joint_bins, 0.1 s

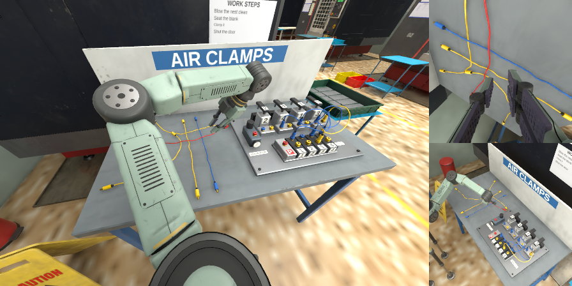R joints -35 115 87 102 86 112 -7, 720 -39 127, 16 51 -85, -80 -44 -41, 23. Torso joints 610. Base. Head -4 44. Camera 238 -5 493, 72 -5 -69, -7 -100 0

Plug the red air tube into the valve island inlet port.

117 125 128 123 128 127 157 95 128 128 128 128 128 128
